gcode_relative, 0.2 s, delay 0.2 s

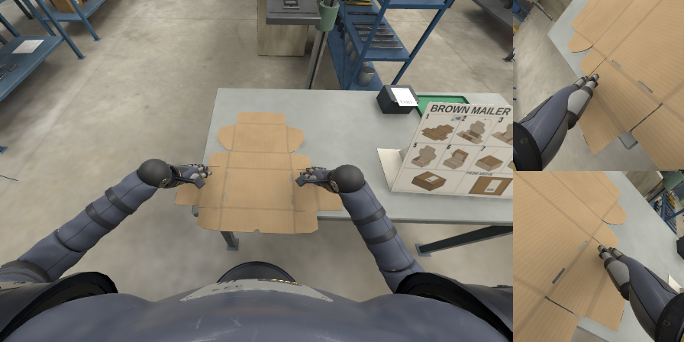R 408 -200 811, -22 0 -98, 98 0 -22, 30, tips 56 104 74, 27 144 97, 4 154 102, -18 145 97, -40 123 85. L 419 219 811, -21 4 -98, -95 20 22, 30, tips 56 -104 74, 27 -144 96, 5 -154 101, -18 -145 97, -40 -123 85. Base. Head 0 59. Camera 118 0 1440, 52 0 -85, 0 -100 0

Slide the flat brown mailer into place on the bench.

T1 G91 G1 X0.0 Y0.0 Z0.0 A0.0 B0.0 C0.0 S26.7
T1 M100 (middle) -1.0 -0.9 0.4
T2 G91 G1 X0.0 Y0.0 Z0.0 A0.0 B0.0 C0.0 S14.6
M100 (base) -4.7 0.0 0.0
